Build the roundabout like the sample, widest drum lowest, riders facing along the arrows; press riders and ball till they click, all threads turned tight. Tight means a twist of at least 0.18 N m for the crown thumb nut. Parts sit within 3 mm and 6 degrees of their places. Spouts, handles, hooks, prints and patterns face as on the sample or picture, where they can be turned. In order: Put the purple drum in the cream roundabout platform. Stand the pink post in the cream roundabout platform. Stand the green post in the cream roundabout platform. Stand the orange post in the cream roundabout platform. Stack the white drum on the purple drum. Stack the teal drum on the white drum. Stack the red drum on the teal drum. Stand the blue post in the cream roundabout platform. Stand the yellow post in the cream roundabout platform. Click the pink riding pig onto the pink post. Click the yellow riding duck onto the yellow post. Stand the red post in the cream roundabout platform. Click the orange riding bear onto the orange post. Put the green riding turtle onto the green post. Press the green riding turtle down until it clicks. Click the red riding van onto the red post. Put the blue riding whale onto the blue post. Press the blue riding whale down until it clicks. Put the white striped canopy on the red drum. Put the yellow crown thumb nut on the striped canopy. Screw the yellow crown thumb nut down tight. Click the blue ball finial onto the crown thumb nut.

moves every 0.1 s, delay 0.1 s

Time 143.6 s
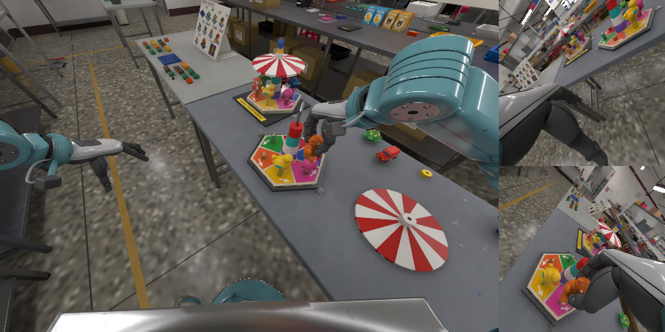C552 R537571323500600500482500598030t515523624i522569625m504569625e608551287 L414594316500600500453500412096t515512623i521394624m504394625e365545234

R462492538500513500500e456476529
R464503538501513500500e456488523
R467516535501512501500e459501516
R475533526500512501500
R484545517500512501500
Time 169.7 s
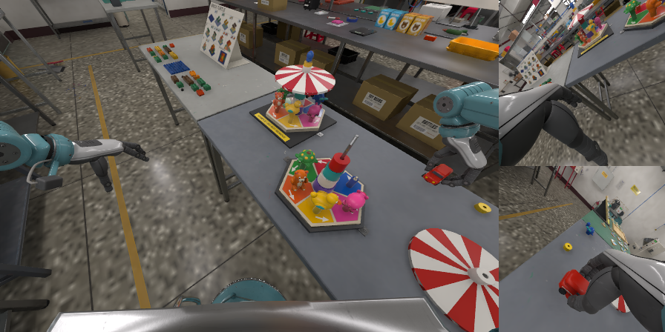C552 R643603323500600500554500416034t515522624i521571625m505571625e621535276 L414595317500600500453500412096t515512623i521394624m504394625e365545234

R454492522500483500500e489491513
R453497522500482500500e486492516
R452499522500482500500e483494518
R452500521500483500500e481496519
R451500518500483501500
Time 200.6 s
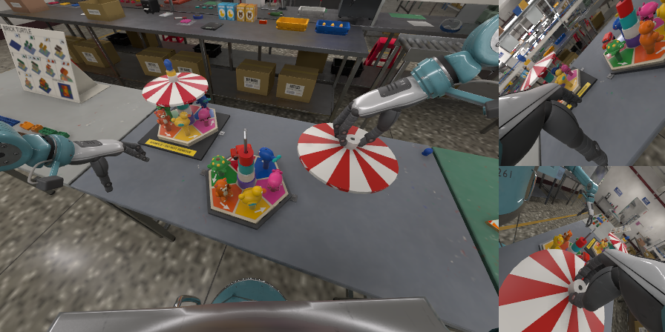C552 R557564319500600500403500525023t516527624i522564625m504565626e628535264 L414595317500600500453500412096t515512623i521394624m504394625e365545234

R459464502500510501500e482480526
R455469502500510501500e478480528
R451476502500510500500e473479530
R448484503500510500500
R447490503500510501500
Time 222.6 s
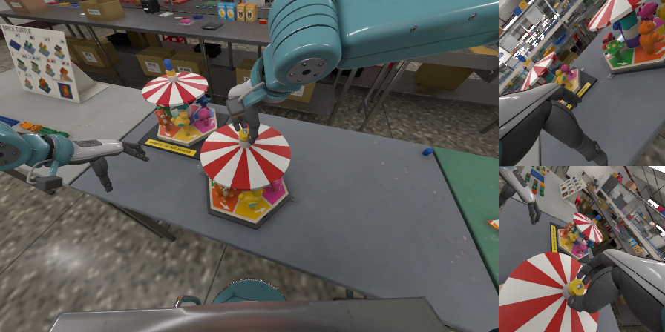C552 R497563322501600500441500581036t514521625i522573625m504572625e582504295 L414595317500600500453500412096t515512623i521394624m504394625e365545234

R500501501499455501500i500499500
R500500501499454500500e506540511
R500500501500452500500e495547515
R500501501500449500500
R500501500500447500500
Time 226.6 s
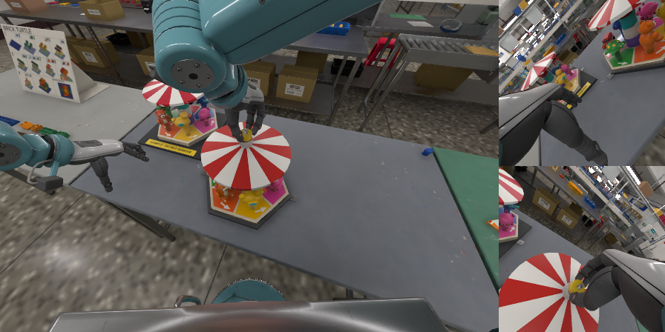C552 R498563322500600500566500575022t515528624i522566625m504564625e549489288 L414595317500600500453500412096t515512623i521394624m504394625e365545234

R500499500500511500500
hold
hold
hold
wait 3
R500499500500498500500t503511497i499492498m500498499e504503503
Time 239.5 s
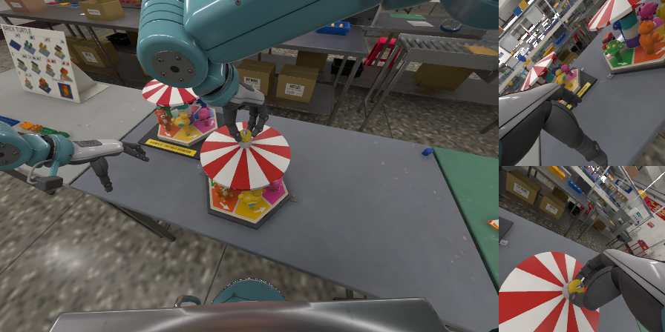C552 R497564322500600500576500565022t515528624i522566626m504564625e546494291 L414595317500600500453500412096t515512623i521394624m504394625e365545234

hold
R500499501500498500500t503511497i499491497m500499499e503503503
R500499501500492500500t501503499i500497499m500499500e507505505
R500500501500473500500t500499500i500501500m500501500
R500499501500455500500t500499500m500502500e539502506
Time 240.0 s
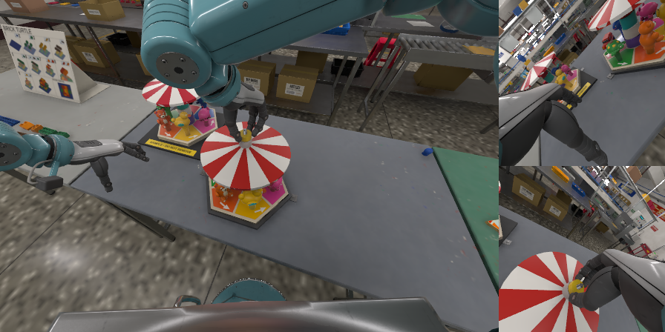C552 R497564322500600499569500572023t515527624i522566626m504564625e548495292 L414595317500600500453500412096t515512623i521394624m504394625e365545234

R500499500500446500500t500499500i500503500m500503500
R501500499500445500500t499498500i500503500m500503500
R501501499500444500500t499495500i500506500m500505500e554512501
R500501500500444500500t499496500m500505501
R500500500499446501500t500498500i499503500
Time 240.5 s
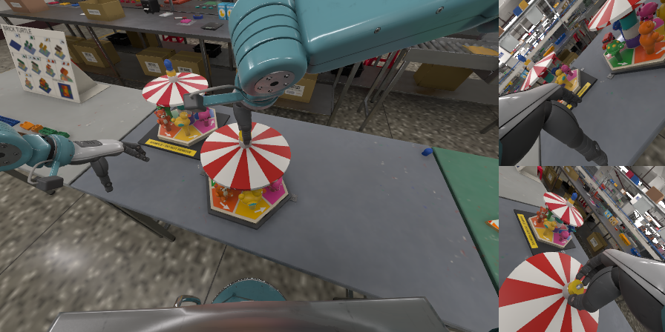C552 R497564323501600500477500597033t515522625i522571626m503569625e572499295 L414595317500600500453500412096t515512623i521394624m504394625e365545234

R500501500499449501500i499500500e537526500
R500501500500452501500
R500500500500454500500m501501500
R500500501500454500500e505538511
R500500501500452500500e495545515
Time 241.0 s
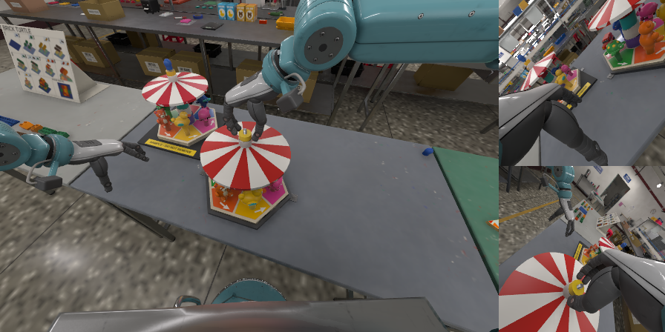C552 R497563322501600500409500541036t515521625i521572626m504572626e589512295 L414595317500600500453500412096t515512623i521394624m504394625e365545234

R501501501500449500500
R500501500500447500500
R499501499500445500500
R499500500500444500500e451507512
R500500500501443500500
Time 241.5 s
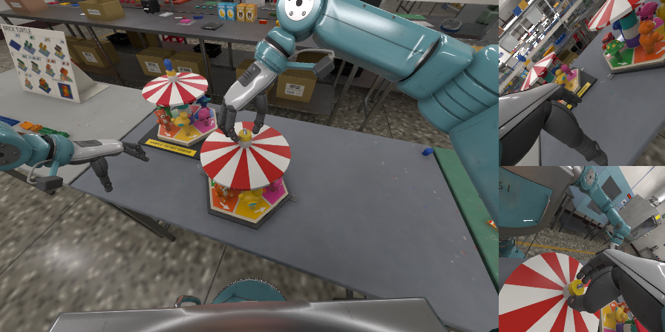C552 R497563322500600499415499448036t515521625i521572626m504572626e579530303 L414595317500600500453500412096t515512623i521394624m504394625e365545234

R500500500501444499500
R499501499501446499500e443487499
R499500500501455499500e454479494
R501499501501467499500e466479493
R501499501501483499500
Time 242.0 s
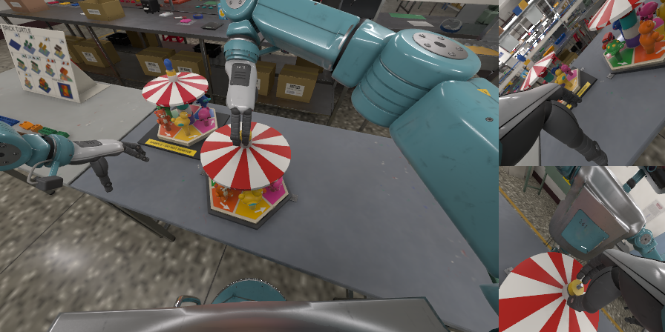C552 R497563322499600499491499400036t515521625i521572626m504572626e551526305 L414595317500600500453500412096t515512623i521394624m504394625e365545234

hold
R500500500501499500500
R500500500
hold
R500500500500502499500t500504500i500496500m500496500
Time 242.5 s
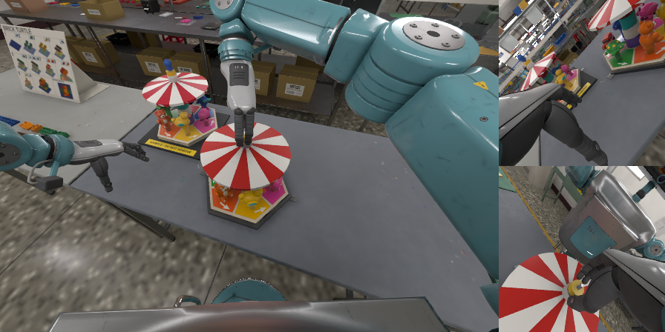C552 R497563323500600500501500400036t515521625i521572626m504572626e546523303 L414595317500600500453500412096t515512623i521394624m504394625e365545234

R500500500500509499500t500510500i500490500m500491500
R500500500500519500500t500513500i500487500m500488500
R501500500500535501500i500491500e537498505
R500501500500549500500t501505498i499497498m500501499
R500501501500555500500t502512496i499493497m500501498e559494497
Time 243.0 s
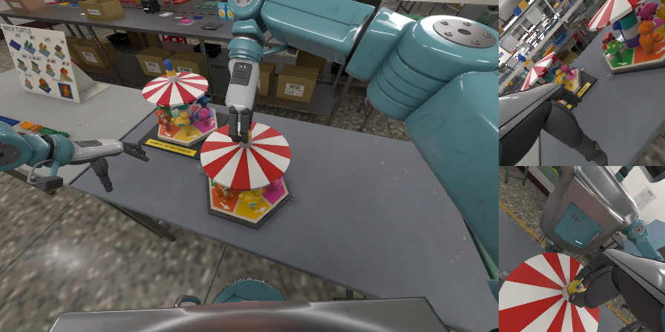C552 R497563323500600500462500407023t514527626i522565627m504564627e555523305 L414595317500600500453500412096t515512623i521394624m504394625e365545234

R500501501500556501500t503516494i499491496m500499497
R500500500500556501500t503515495m500497498e553486487
R500500500500555501500t503516495i499487496m500494498
R500500500500552501500t503516496m500494499e531469480
R499499500500550501500m500495499
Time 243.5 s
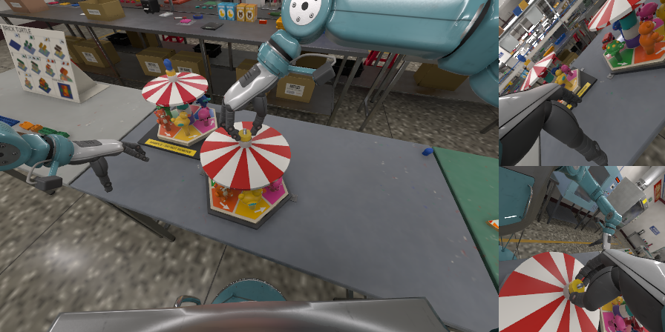C552 R497564323501600500401501484022t515528624i521566626m504565624e583517300 L414595317500600500453500412096t515512623i521394624m504394625e365545234

R499499500500546501500i499487496e503453477
R499500500500542501500e488446474
R499500500499540500500
R500500500499540500500t502515496i499489497m500497499e462446468
R500500500500541501500t502512497i499491498m500498500e461459473
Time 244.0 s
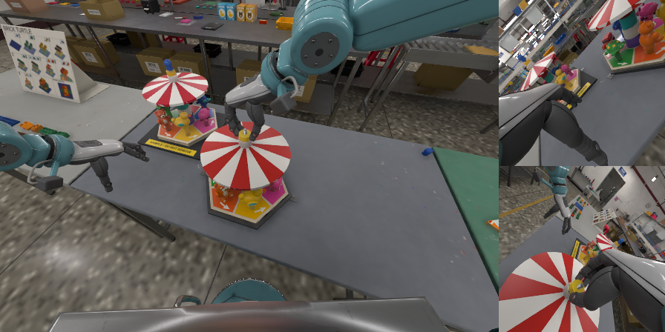C552 R497564322501600500420501560022t515528624i521565625m504564625e582491287 L414595317500600500453500412096t515512623i521394624m504394625e365545234

R500500500500543500500t503513497i499490498e470481488
R500500501500548500500i499489497e475500505
R500500501500554501500t503515496i499488496m500496498e474512517
R500500501501556501500t502517495i499487496e469519522
R500500501500556500500
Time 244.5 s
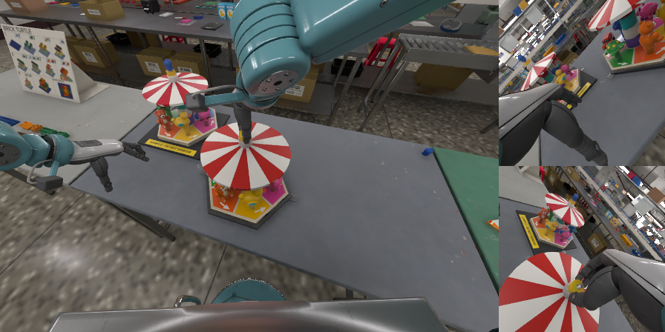C552 R497564323500600500496500600022t515528624i521565626m504564625e565483283 L414595317500600500453500412096t515512623i521394624m504394625e365545234

R500500501500556500500e455513508
R500500500500552500500m501497499e464522513
R500500500500537500500e479524515
R501500500500522499500e489518511
R501500499500510499500
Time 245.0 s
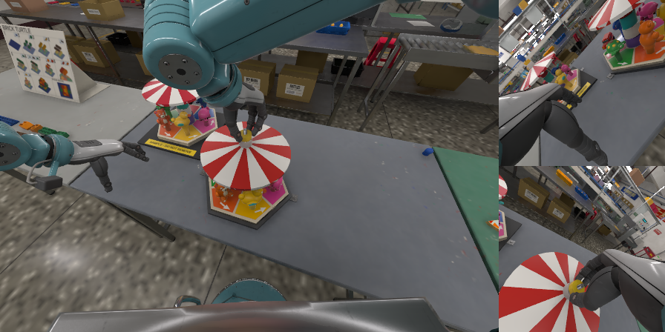C552 R497563322500600500573500569022t514528624i521565626m504564625e547493290 L414595316500600500453500412096t515512623i521394624m504394625e365545234

R500500500500503500500t503514496i499490497m500497499
Rt503513497m500498500
hold
R500500500500499500500t502509498i500493498
R500500500500497500500t500502500i500498500m500499500e504503503
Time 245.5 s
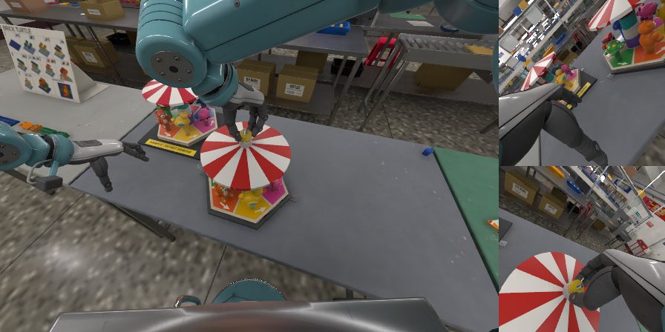C552 R497564322500600500576500565022t515528624i521566626m504564625e546495292 L414595317500600500453500412096t515512623i521394624m504394625e365545234

R500500500500489500500t500499500i500501500m500501500e511503504
R500500500499470500500t500499500i500501500m500502500e527504507
R500500500499453500500t500498500i500502500m500503500
R501500500500445500500t499498500i500502500m500503500
R500500500500444501500t499495499i500505499m500505499e553508502
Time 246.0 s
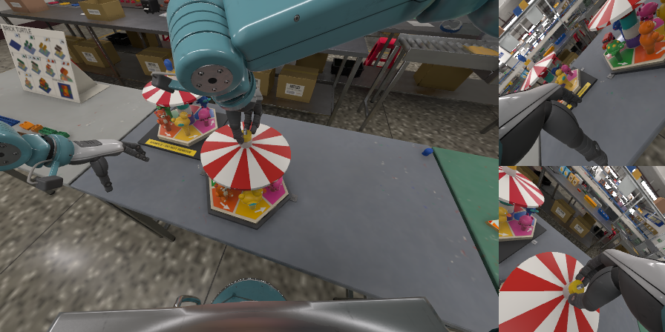C552 R497564323500600499534500594027t515525625i521568626m504567626e557497294 L414595317500600500453500412096t515512623i521394624m504394625e365545234

R500501500500445500500t500496500
R500500500500445500500t500498500i500503500m500503500e550518499
R500500500500447500500
R501500500499449501500
R501500500499452500500
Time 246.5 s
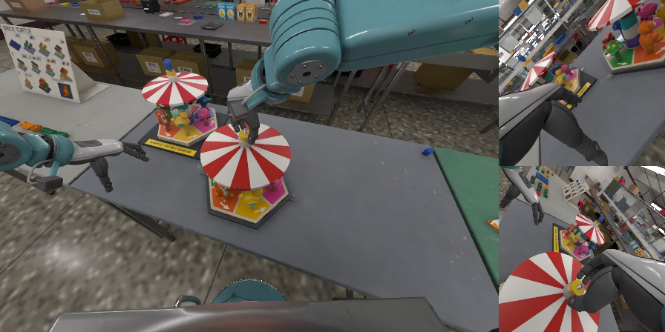C552 R497564322501600500438500578036t515521625i521573626m504572625e583504295 L414595317500600500453500412096t515512623i521394624m504394625e365545234

R500500501500455500500
R499500501500454500500e504539511
R500500501500452500500
R501501501500449500500
R500500500500446500500
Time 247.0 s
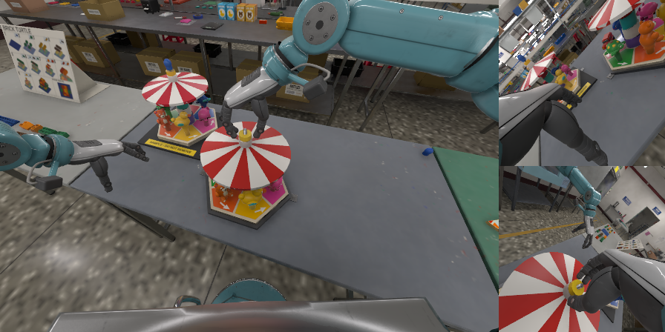C552 R497563323501600500400501503036t515521625i521572626m504572625e588522299 L414595317500600500453500412096t515512623i521394624m504394625e365545234

R499500499500444500500
R499501500500444500500
R500501500501444500500e444500509
R500500500501444499500
R500499500501447499500e443485498
